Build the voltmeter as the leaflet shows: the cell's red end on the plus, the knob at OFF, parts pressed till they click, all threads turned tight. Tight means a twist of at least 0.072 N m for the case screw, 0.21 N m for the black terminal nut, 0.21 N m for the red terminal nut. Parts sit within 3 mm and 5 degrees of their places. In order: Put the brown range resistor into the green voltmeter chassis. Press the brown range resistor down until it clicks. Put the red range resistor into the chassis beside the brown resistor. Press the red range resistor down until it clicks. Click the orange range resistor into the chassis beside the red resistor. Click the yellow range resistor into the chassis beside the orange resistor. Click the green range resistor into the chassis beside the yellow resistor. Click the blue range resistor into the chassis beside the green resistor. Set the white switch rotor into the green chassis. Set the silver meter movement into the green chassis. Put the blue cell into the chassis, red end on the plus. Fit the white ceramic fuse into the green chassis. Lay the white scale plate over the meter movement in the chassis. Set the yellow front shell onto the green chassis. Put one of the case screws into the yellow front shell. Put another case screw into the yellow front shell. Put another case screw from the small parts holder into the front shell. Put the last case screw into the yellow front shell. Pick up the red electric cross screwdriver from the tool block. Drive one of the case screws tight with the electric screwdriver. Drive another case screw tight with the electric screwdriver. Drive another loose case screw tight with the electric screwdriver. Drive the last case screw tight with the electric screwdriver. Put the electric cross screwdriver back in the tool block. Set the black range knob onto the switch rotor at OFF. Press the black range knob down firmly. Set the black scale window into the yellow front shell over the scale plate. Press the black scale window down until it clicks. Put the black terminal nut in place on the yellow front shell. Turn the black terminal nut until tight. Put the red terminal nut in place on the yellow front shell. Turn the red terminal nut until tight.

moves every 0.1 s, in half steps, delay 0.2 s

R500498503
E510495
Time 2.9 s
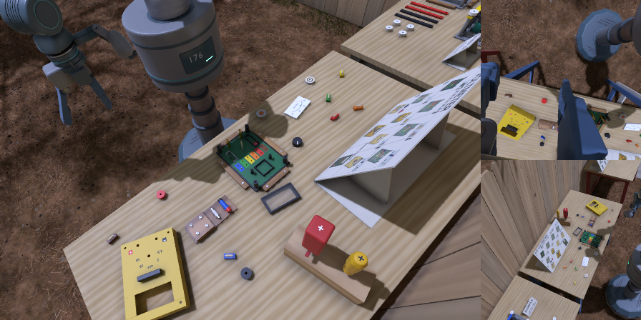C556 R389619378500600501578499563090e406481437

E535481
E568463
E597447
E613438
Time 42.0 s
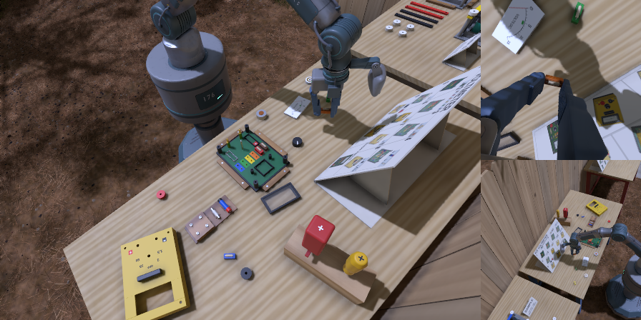C556 R543658387507600499596493472029e474545441

R385498446500538500500
R385498445499538503500
R385498448499536503500
R386500448500532503500
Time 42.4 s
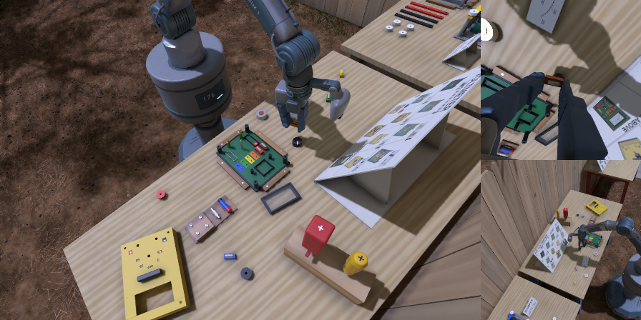C556 R518658375507600497584493446029e461539437

R390510450498528501500
R405526454499524501500
R441542472500514503500
R477548490500506503500
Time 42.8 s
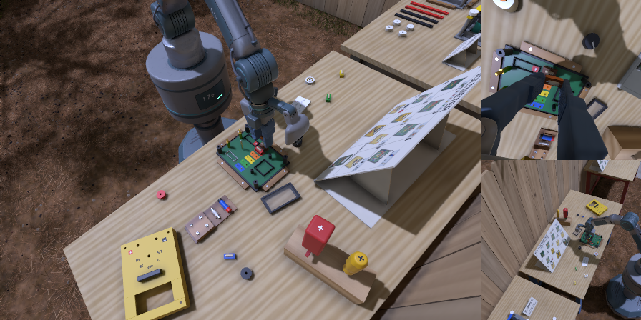C556 R493660364506600495569493428029e451538432

R497530500
R500508503
hold
hold
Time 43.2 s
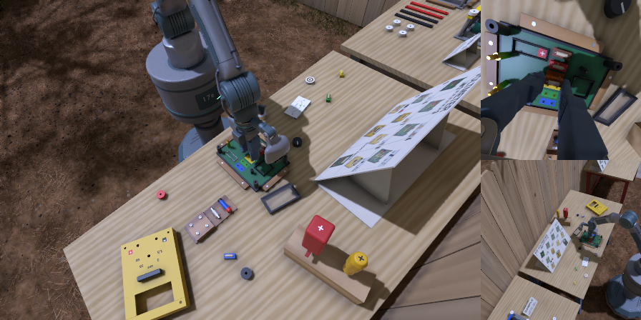C556 R488668361504600496565494424029e452541428

hold
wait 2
R503498503
hold
hold
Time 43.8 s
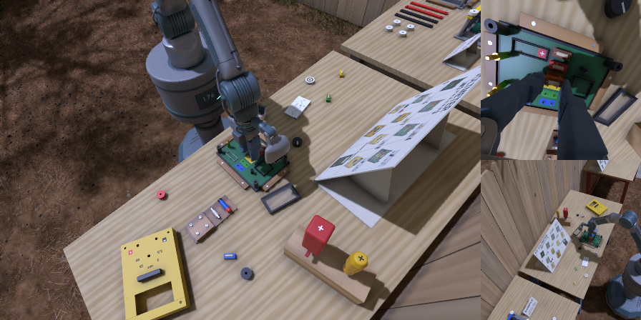C556 R488668361504600495565494425029e452541428

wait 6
R500500503
R500502503
R500506503
R500510503
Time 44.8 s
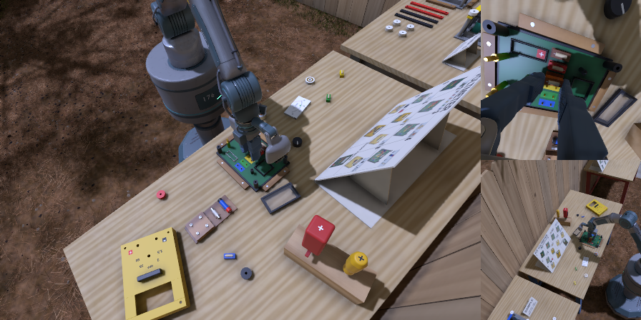C556 R489669361504600495565494425029e452542428

R500512503
R500514503
R499516502
R499518502
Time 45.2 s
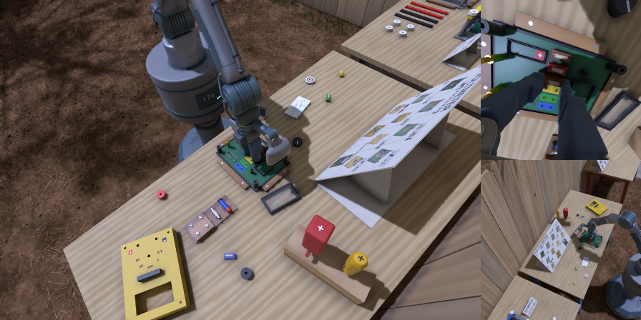C556 R489672361504600496565494425029e453543427

R499518502
hold
hold
R499510502
